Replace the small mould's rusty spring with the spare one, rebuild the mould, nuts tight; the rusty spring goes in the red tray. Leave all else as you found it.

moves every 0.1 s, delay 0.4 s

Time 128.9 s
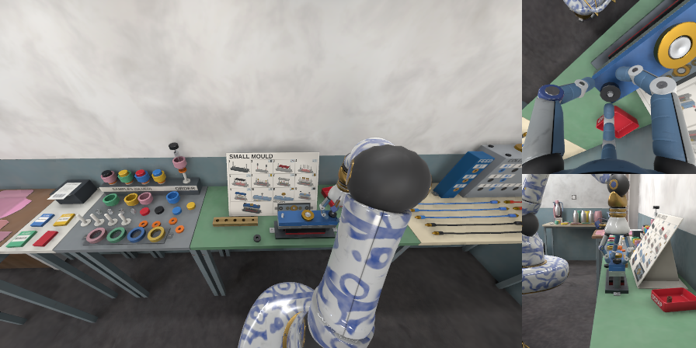C540 R570641362500600500461500592051t500468646i536500644m472516647e539538298

Ri493500500
R500500500500501500500t500505500i494498500m505497500
Rt500505500i495498500m505497500
R500500500500501500500t500505500i495497500m505497500
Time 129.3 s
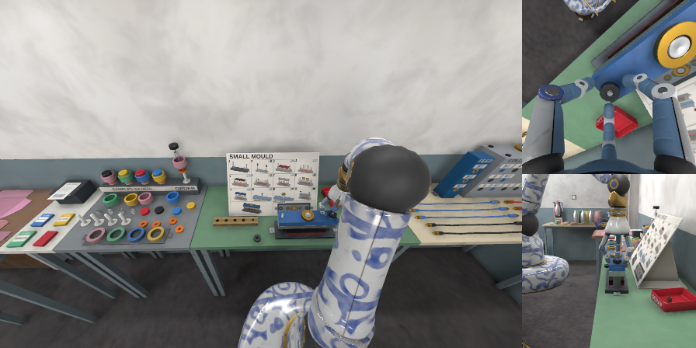C540 R570641362500600500460500592048t500468647i529514647m473516647e539538298

R500500500500501500500t500505500i495497500m505497500
R500500500500501500500t500505500i495497500m505497500
R500500499500501500500t500502500i499500499m501499499
R500500499500501500500t500508496i488494494m511493494
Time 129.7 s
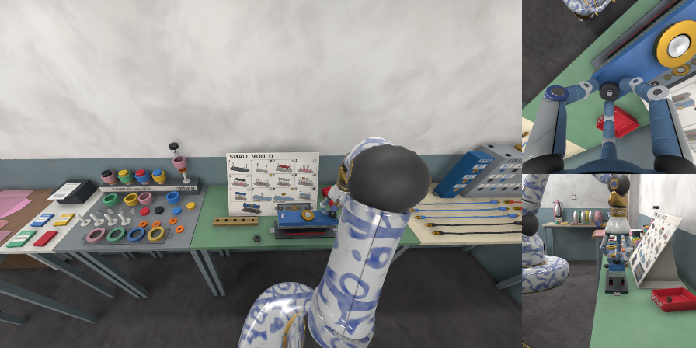C540 R570641362500600500461500592034t500475646i522513647m479512647e539538298

R500500500500501500500t500516492i478487487m522487487
R500500500500501500500t500521488i472483481m529483480
R500499500500501500500t500520489m528484481
R500499500500501500500
